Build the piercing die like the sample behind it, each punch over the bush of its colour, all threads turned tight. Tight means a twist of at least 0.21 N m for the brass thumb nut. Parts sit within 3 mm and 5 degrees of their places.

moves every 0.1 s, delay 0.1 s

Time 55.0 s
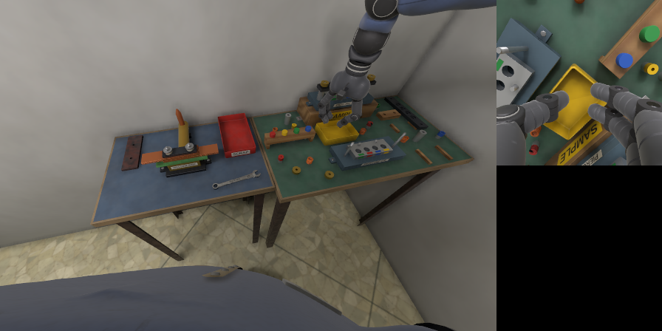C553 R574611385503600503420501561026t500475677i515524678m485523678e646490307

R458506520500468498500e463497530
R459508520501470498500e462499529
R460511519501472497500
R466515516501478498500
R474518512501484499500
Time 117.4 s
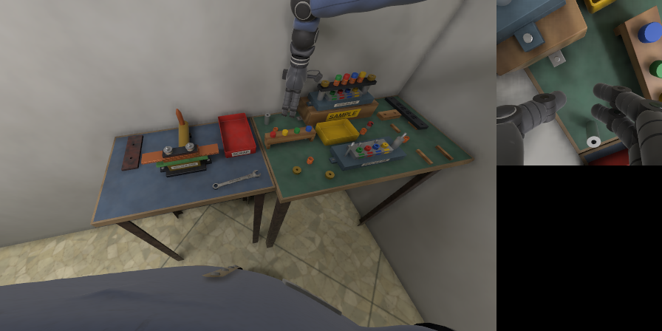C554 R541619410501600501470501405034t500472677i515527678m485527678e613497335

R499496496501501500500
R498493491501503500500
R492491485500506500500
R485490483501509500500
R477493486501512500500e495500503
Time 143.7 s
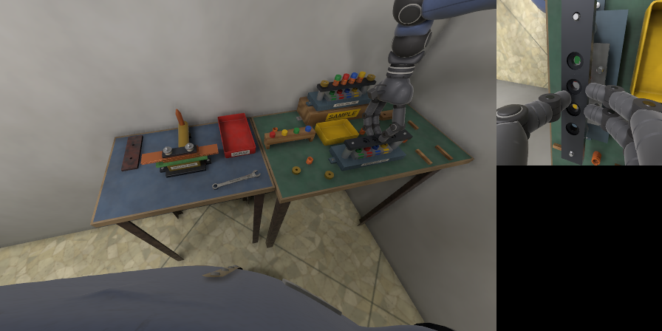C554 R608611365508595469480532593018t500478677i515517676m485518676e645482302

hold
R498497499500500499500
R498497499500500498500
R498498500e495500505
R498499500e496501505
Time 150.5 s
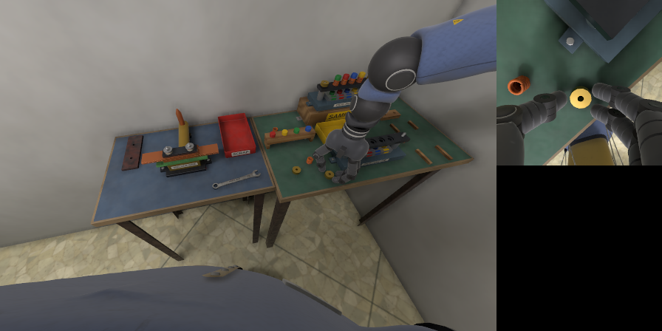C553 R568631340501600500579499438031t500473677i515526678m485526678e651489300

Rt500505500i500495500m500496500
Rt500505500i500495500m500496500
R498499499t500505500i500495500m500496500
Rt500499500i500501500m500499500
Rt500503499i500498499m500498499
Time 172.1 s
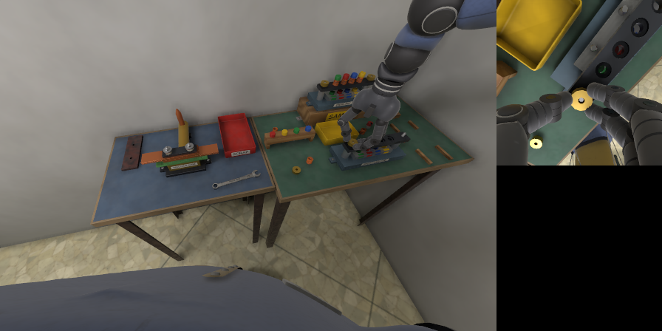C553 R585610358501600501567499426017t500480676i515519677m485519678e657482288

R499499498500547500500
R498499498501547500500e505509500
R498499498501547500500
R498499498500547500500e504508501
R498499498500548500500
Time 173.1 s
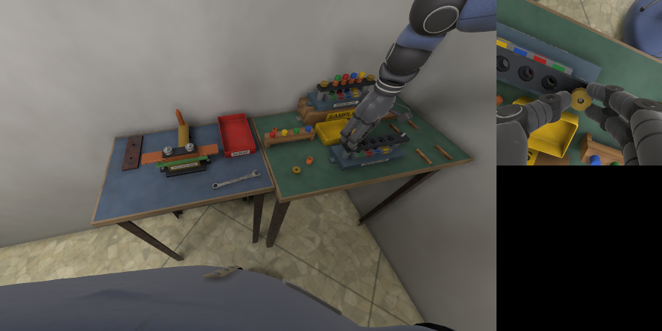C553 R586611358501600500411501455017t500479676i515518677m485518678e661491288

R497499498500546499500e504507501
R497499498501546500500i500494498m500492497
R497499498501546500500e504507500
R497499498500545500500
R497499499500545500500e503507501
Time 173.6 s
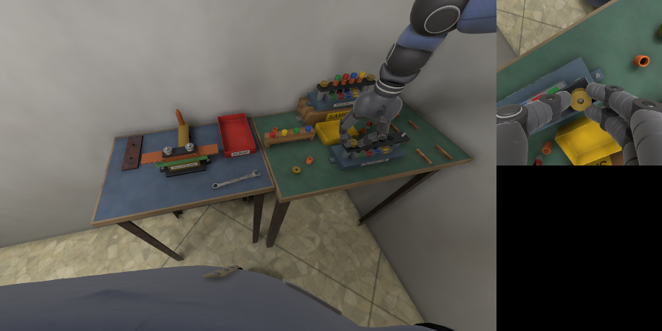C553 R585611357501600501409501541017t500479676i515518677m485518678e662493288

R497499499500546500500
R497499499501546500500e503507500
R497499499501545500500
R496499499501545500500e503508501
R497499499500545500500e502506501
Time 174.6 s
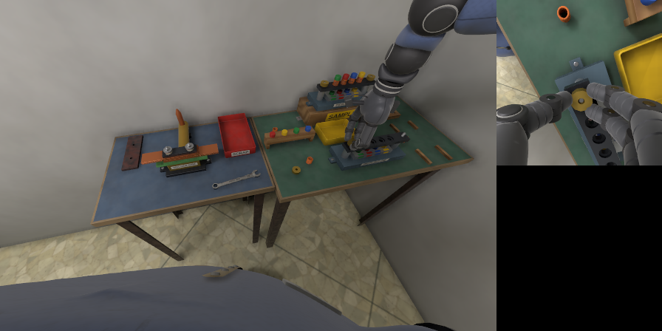C553 R585611357501600500522500598017t500480676i515519677m485519678e664497290

R498499500500498500500t500503499i500498499m500498499e498492498
R498499499500497500500t500499500i500501500m500501500e497491498
R498499500500493500500t500498500i500502500m500502500e497491498
R499499500500477500500t500497500i500503500m500503500
R499499499500461500500t500497500i500503500m500503500e499496497
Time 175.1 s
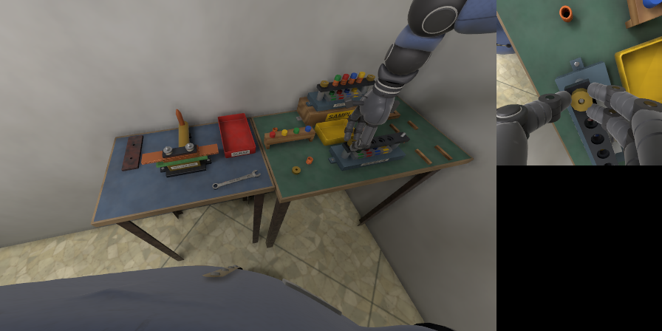C553 R585611357501600500517500599021t500478677i515520678m485521678e662493289

R499499499500454500500
R499498500500454500500m500502500e499496498
R500498500500454500500
R500498500499454500500e499495499
R500499500499453500500
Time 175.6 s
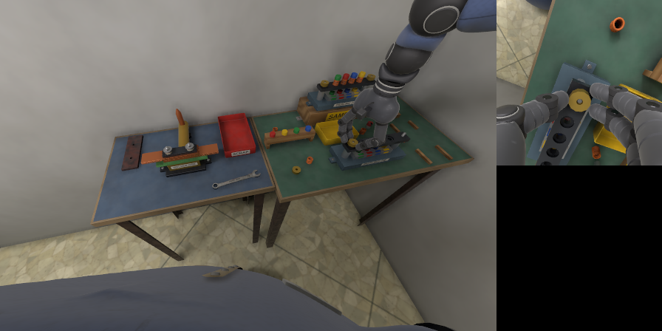C553 R585611357501600500439500579027t500475677i515523678m485525678e661490288

R499498500500454500500t500499500i500501500
R499498500500456500500
R499498500500455500500
R498499500500454500500i500501500
R498499500500454500500
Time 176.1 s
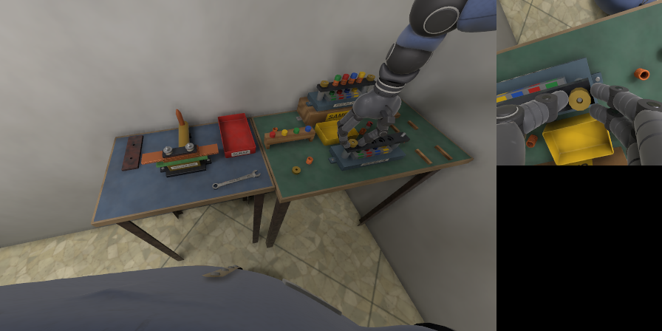C553 R585611358501600500400501503028t500474677i515524678m485525678e660488288

R499498500500454499500e497495500
R499498500499453499500
R498498500499453500500e496494500
R498499500500454500500
R498499499500454500500e498495498
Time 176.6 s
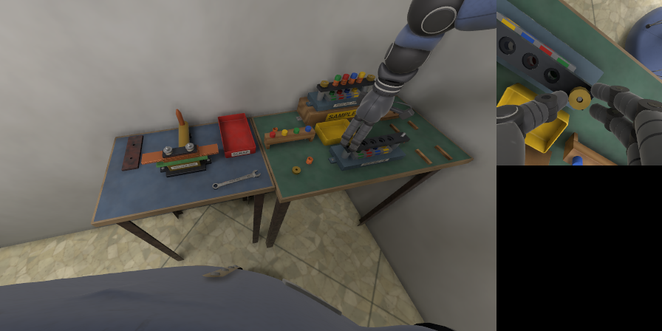C553 R585611358501600500436500423029t500474677i515525678m485525678e658485288

R498498499500454500500
R498498500500454500500e497495499
R498499499499454500500
R498498499499454500500e497495500
R498498500500454500500
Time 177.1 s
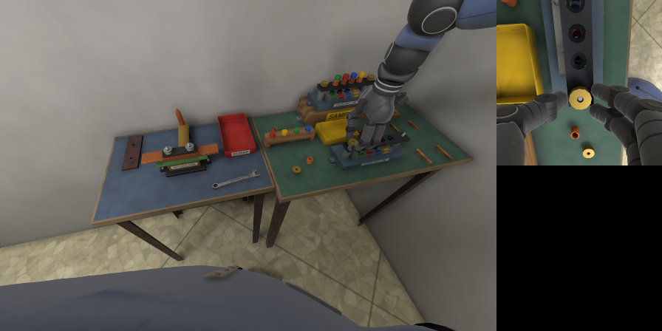C553 R585610358501600500519500402029t500474677i515525678m485525678e656481288

R499498499500453500500e498494498
R499499498500453500500
R498499499500454500500e497495499
R498499499500454500500
R499498499499454500500e496494499
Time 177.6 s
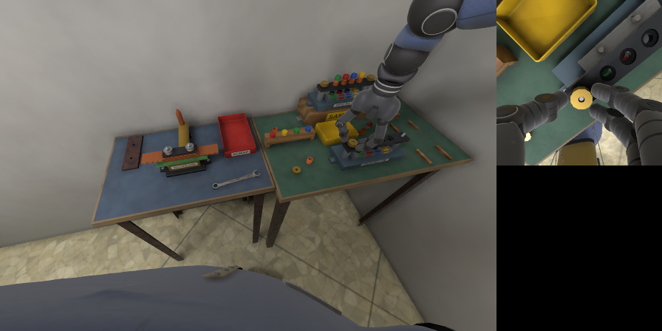C553 R584611358501600500589499454029t500474677i515525678m485525678e653477288

R499498499499454500500
R499498498500454500500e497494498
R499498498500454500500
R499498499500454500500
R499499499499467500500e497496499
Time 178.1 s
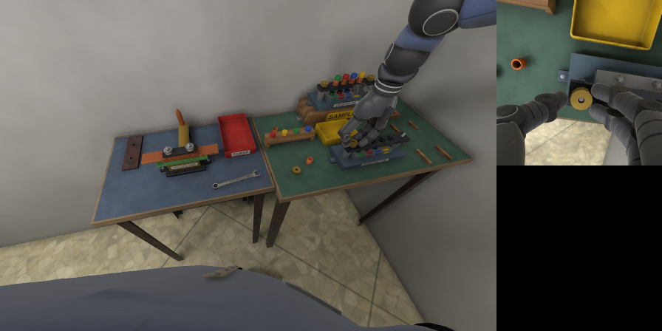C553 R584610357501600500592499540029t500474677i515525678m485525678e651473287

R499499499500487500500
hold
hold
Rt500505500i500496500m500495500e505507502
R499499499499501500500e508510502
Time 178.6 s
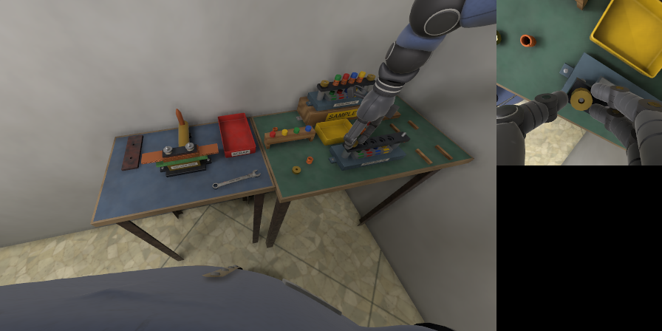C553 R585610357501600501576499565029t500474677i515525678m485525678e650471286

Rt500505500i500496500m500495500e506508502
R499499499500501500500t500505500i500496501m500500499
R498498500500502500500t500501499i500501500m500499499
R498498500500503500500t500506498i500497499m500495499
R499499500500506500500t500510496i500493497m500490497
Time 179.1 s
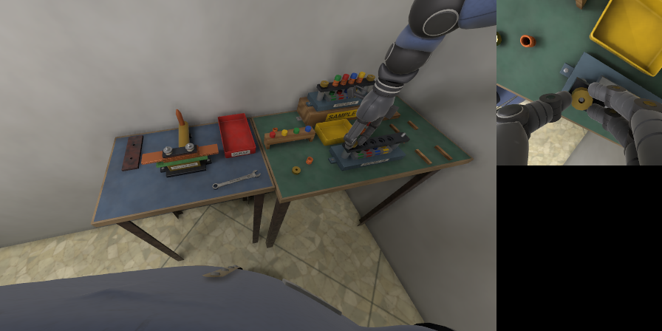C553 R584611357501600500577500563020t500479677i515521679m485522678e651474287

R499499500501512500500t500511496i500491497m500489497
R499498500501527499500t500511496
R499498500500541499500t500512496m500490497e504507502
R498499500500547500500t500513495i500491497m500489497
R498498500501548500500e506509500
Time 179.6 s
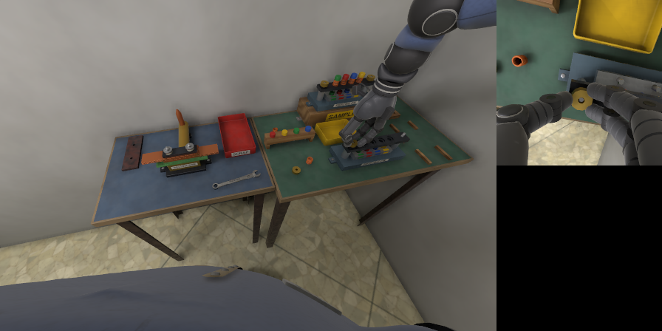C553 R584611357501600500596499528017t500480676i515519677m485519678e652476287

R499498500501548500500m500489496
R499499499500548499500e505509502
R499499499500548499500
R499499499500548500500e506509501
R499499498500548500500
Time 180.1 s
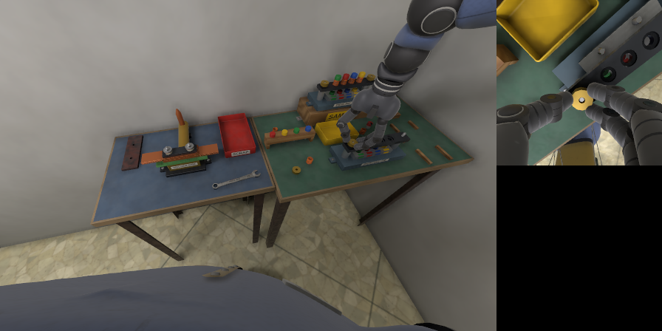C553 R585610358501600500580499440017t500481676i515519678m485519678e655480288

R499499498501547500500e505509500
R499499498501547499500
R499499498500548499500
R498499498500548500500e505509501
R498499498500548500500
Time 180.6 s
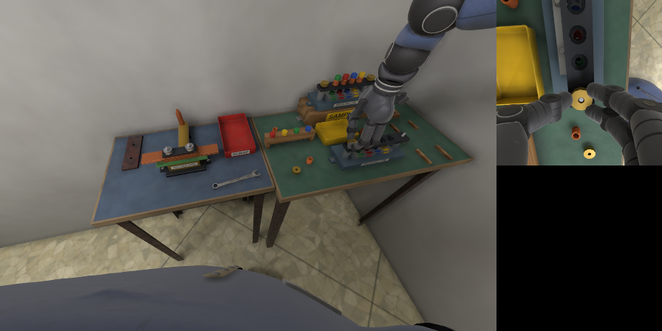C553 R585611358501600500501500400017t500480676i515519677m485519678e658485288

R498499497500548500500e505508500
R498499498500547500500m500491497
R497499498500546500500e504508501
R497499498500546500500
R497499498500546500500e505508500
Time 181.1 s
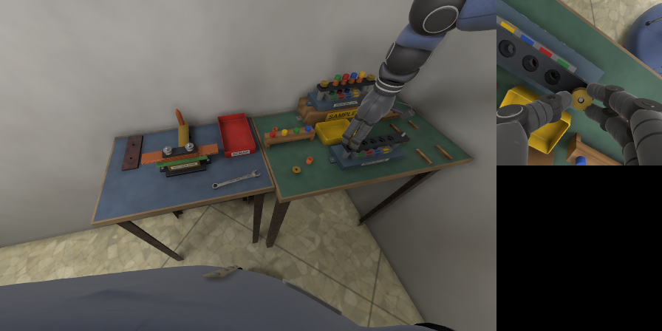C553 R585611358501600500421501439017t500479676i515518677m485518677e659488288

R497499498500546500500
R497499498500545500500
R497499498500545500500e504507500
R497499498500545500500
R496499498501546500500e504508500
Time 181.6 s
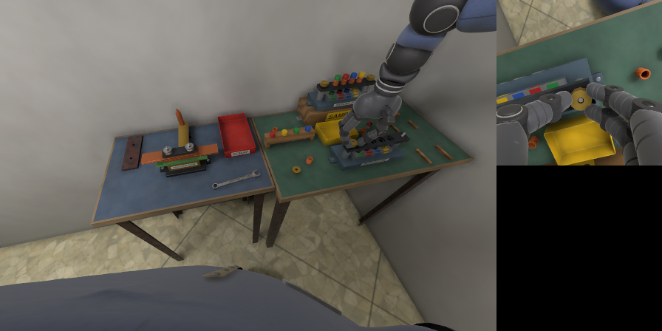C553 R585611357501600500402501522017t500479676i515518677m485518677e661491288

R496499498501546500500e503507500
R496499499500546500500e503507501
R496499499500545500500e504508501
R496499499501545500500e503508501
R496499499501546500500e504508500
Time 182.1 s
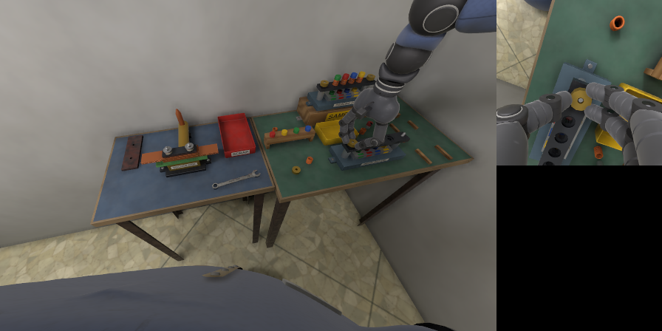C553 R585611357501600500455501589017t500479676i515518677m485518678e662494289

R497499499500546500500e504509501
R497499499500535500500
R497499500500516500500
hold
hold
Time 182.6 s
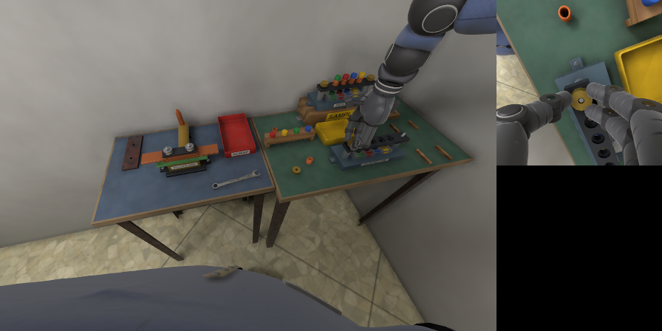C553 R585611357501600500521500598017t500480676i515518677m485519678e663497290

Rt500511496i500494498m500493498e499496498
R497499499501498500500t500504499i500498500m500498500e497491497
R497499499501497500500t500499500i500501500m500501500e497490497
R498499500500493500500t500498500i500502500m500502500e497491498
R498499500500477500500t500496500i500503500m500503500
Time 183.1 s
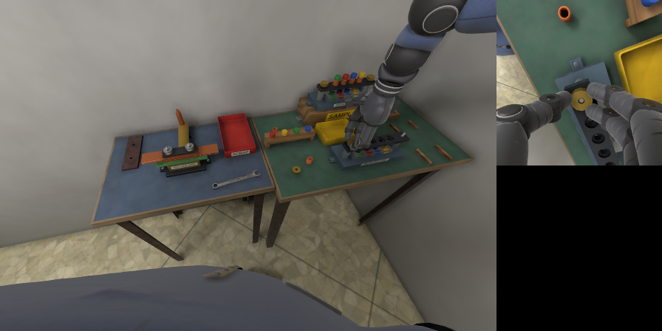C553 R585611357501600500520500598018t500479677i515519678m485520678e662493289

R499499500500461500500t500496500i500503500m500503500e499496498
R500499499500454500500
R499498499499453500500e500496498
R499499499499454500500e498495499
R499499500500456500500i500501500m500501500
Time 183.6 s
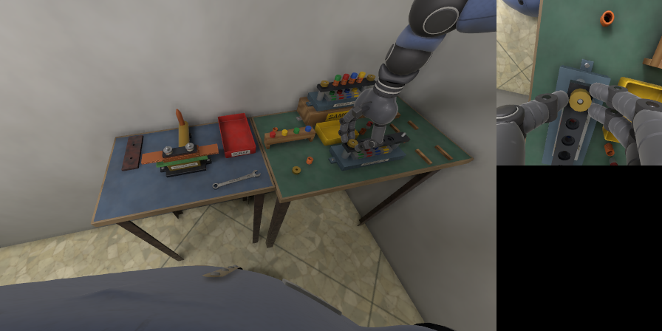C553 R585611357501600500453500588027t500474677i515523678m485524678e661489288

R499498500500457500500i500502500
R500498500499456500500
R499499500499454500500
R499499500500454500500
R499498500500453500500e499497499
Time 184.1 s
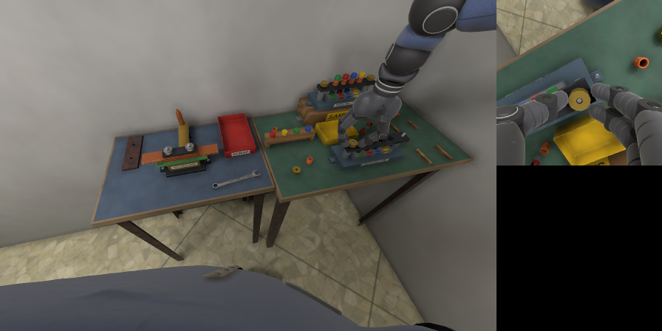C553 R585611357501600500402501522028t500474677i515525678m485524678e660488288

R499498500500453500500
R498499500500454500500e497496500
R498499500500454500500
R498498500500454500500e497495499
R499498500499454500500
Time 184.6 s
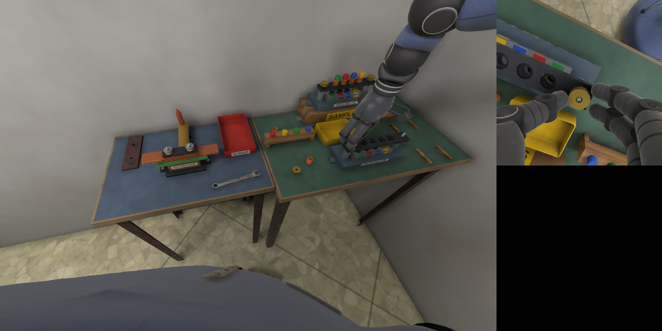C553 R585611358501600500422501437028t500474677i515525678m485524678e658485288

R498498500499454500500e497495500
R498499500500453500500
R498499499500453500500e497494499
R498498499500454500500
R498498499500454500500e497494499
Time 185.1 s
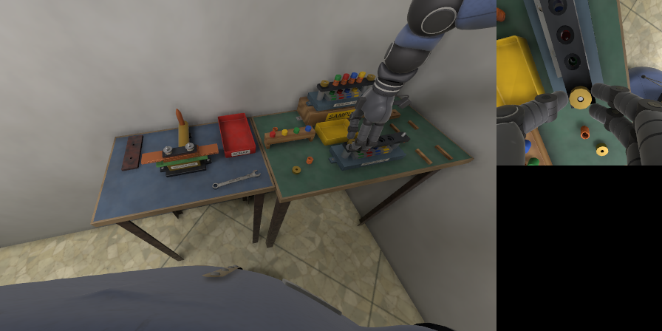C553 R585611358501600500501500400028t500474677i515525678m485524678e655481288

R499499499500454500500
R498499499500453500500e497495499
R498498499500453500500
R499498499499453500500e496494499
R499498499499454500500
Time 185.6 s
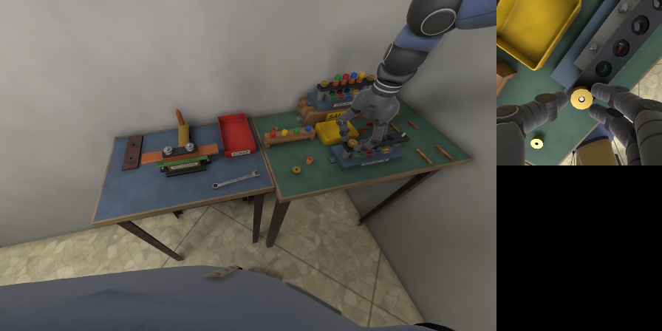C553 R584611358501600500579499439028t500474677i515525678m485524678e653477287

R498498499500454500500e497494499
R499499498500454500500
R499499498500454500500e497494498
R499498499499453500500
R499498499499453500500e496494499
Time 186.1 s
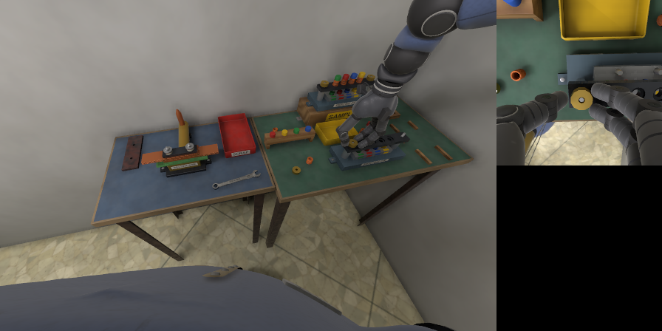C553 R584611357501600500597499523028t500474677i515525678m485524678e650473287

R499499499500466500500
R499499499500486500500
R499498499500497500500
hold
Rt500501500m500499500
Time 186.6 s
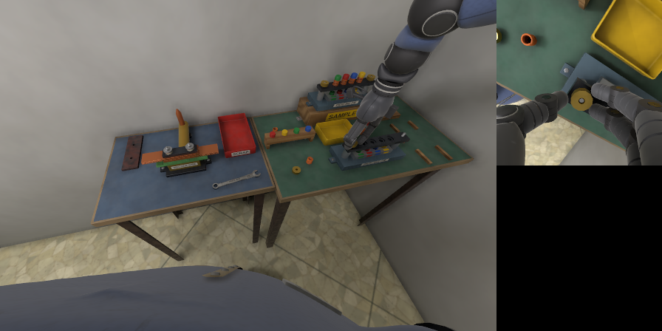C553 R584611357501600500575499566028t500474677i515525678m485524678e648470287

Rt500505500i500496500m500494500
R499499499500501500500e507509500
Rt500505500i500496500m500499500e511514501
R499499500500501500500t500505500i500495500e510514502
R499499500500501500500t500500499m500501499e509513502
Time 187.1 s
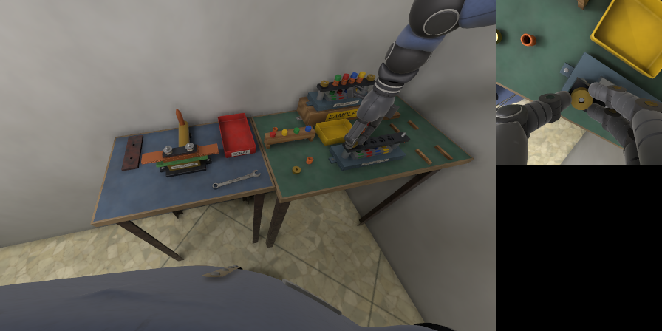C553 R585611357501600500575499566021t500478677i515521678m485522679e650473287

R498499500500502500500t500502499i500501500m500498499e509513501
R499499499500505500500t500507497i500497498m500493498e511516501
R498499499500509500500t500512496i500493497m500490497e510516502
R499499500500520500500t500512496i500491497m500489497
R498499500500535500500t500509497i500494498m500492498
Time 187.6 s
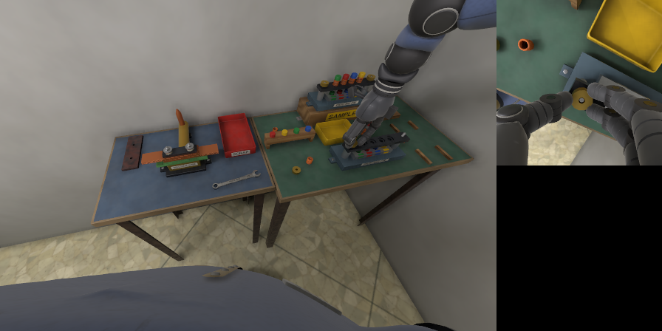C553 R584611357500600500583500556017t500480676i515520677m485521678e655480287

R498499500500545499500t500510497i500493498m500492498e504508502
R499499500500547499500t500512496i500492497m500491497
R499499500501547499500t500513495i500491497m500489496e505508501
R499499499501548500500
R499499499500548500500e505508501
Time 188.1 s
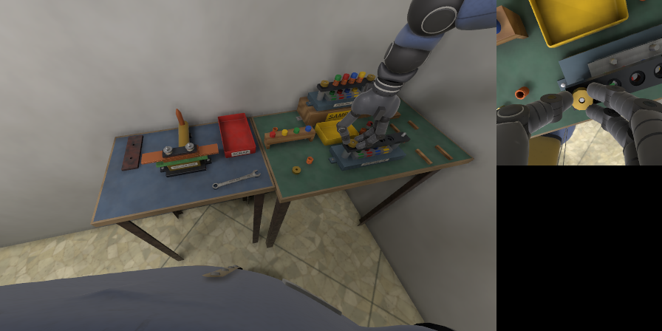C553 R584611358501600500596499474017t500481676i515519677m485520678e657484288

R499499499500547500500i500490497m500490497
R499499499500547499500
R499499498500547499500e504508501
R498499498500547500500
R498499498500546500500e504507500
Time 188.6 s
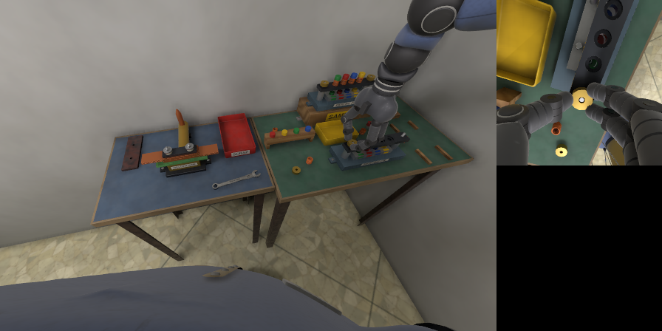C553 R585611358501600500538500407016t500481676i515519678m485520678e659487288

R498499498500545499500e502502500
R498499498500544499500e499499500
R498499498500545500500
R498499498500547500500e504506500
R497499498500548500500
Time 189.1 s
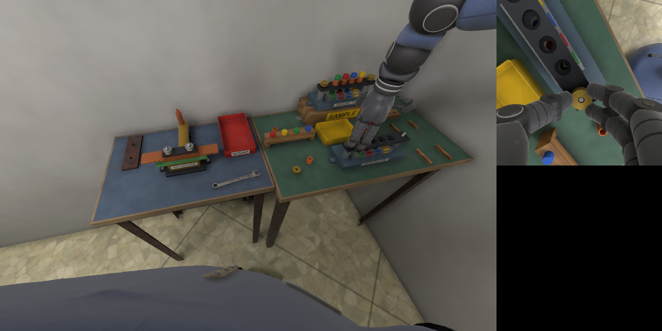C553 R586610358501600500453500412016t500480676i515518678m485519678e660489288

R497499498500546500500e503507501
R497500498500531500500
hold
R497499499500502500500
hold
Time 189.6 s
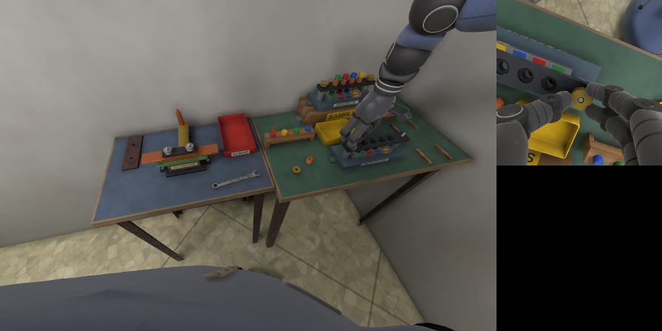C553 R586611358501600500413501450016t500480676i515518677m485518678e661491289

R497499499500501500500t500516494
R497500499500516500500t500520491i500488495m500488495
R497501498500534500500t500521491e504508501
R497501499500530500500i500488495
R496500499500514500500m500488496
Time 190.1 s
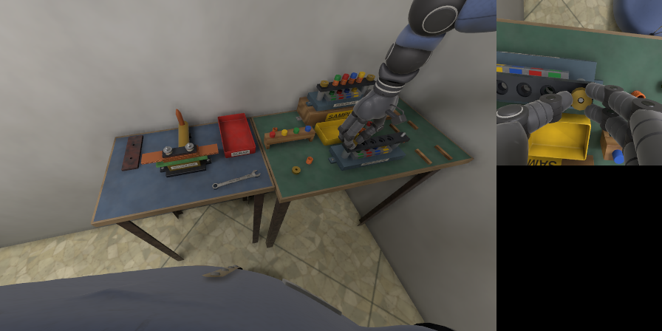C553 R586611358501600500402501479016t500480676i515517677m485518677e661492289

hold
hold
R497500499500520501500
R497500499501539501500e504509499
R496501499501529500500
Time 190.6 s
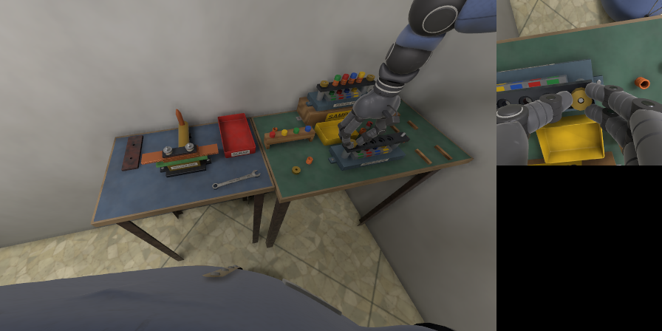C553 R586611358501600500400501506016t500480676i515517677m485519678e662493289

R496501500500511500500
hold
hold
R497500500500521500500
R496500499501540500500e504507500
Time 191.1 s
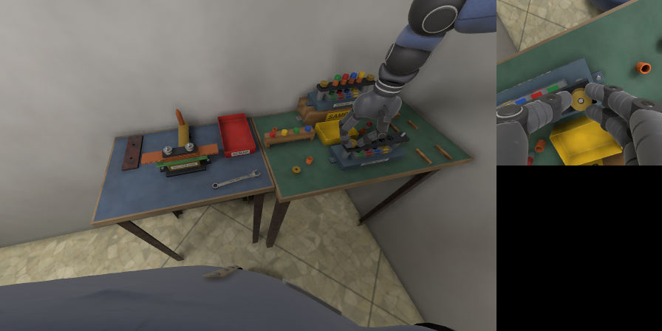C553 R586611358501600500404501527016t500479676i515516677m485519678e662493289

R496501500501530500500e504505499
R497500500500512501500
Ri500492497m500484494
hold
Rt500517493i500494498m500487496
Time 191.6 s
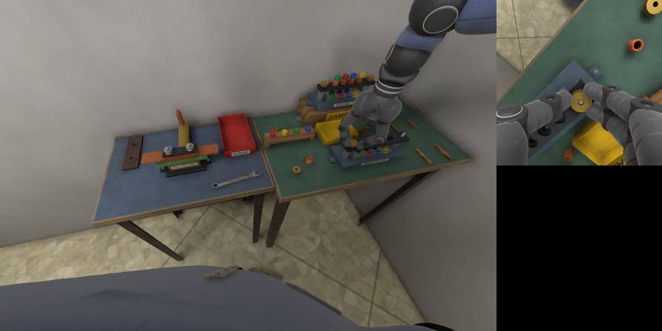C553 R585611357501600499419501558016t500479676i515515676m485521678e663495289

R498500502501500500500t500507498i500498499m500495499
Rt500499500i500501500m500501500
R498500502500499500500t500498500i500502500m500502500
Rt500498500i500504500m500503500
R499500501500498500500t500498499m500503500
R499499500501497500500i500504500m500502500
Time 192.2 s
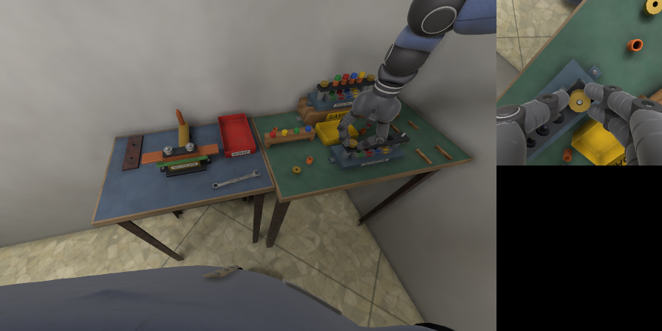C553 R585611357501600499418501558023t500475677i515517676m485523678e663495290

R499498500501489500500i500503500
R499497500500482500500
R499497500500486500500t500501500i500501500
Ri500499500
hold
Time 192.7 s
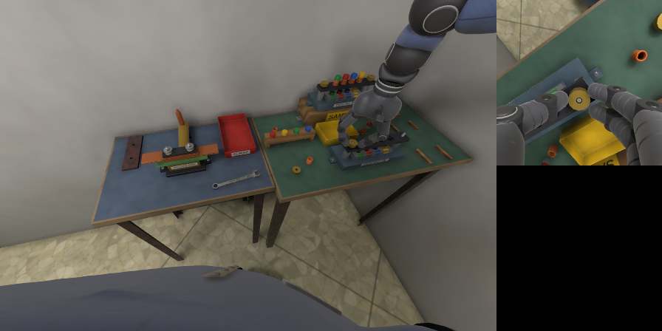C553 R585611357501600500408501540026t500474676i515520676m485525678e663495289

R498499499
hold
R499499499
hold
R499499499
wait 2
Rt500504500i500499502m500495500
R499499499
R499499499500501500500t500499500i500498501m500495500
Ri500496500m500495500
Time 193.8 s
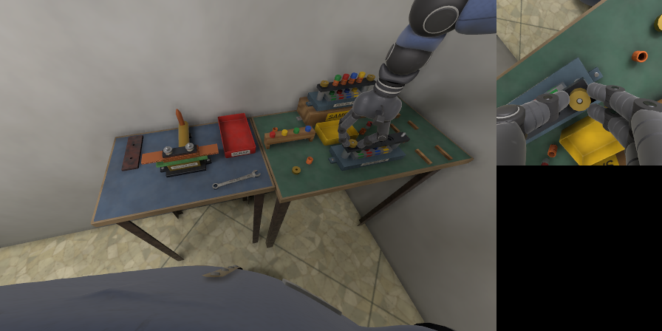C553 R585611357501600500409501540022t500476676i515519678m485521678e663495289

Ri500499500m500498500
Rt500508498i500495498m500495498
Rt500516495i500490496m500490496
R499499499500501500500t500521492i500486494m500485494
R499499500500503500500e499499500
R498499500500507500500i500486495m500485494
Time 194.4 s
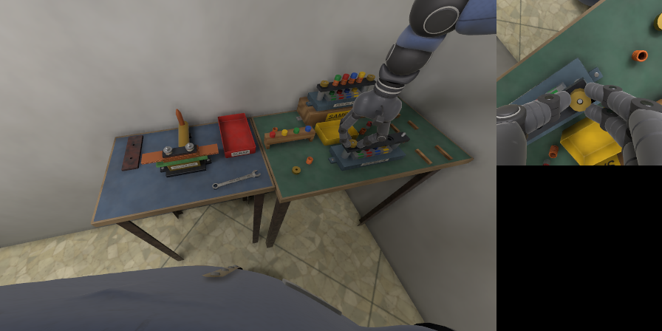C553 R585611357500600500409500542017t500478676i515516677m485518678e663495289

R498498499500521499500t500519493
R498499499500533499500i500487495e496491499
R499499500501524500500i500488495m500483493e495486496
R500498501501510500500i500491496
R501499501500503500500
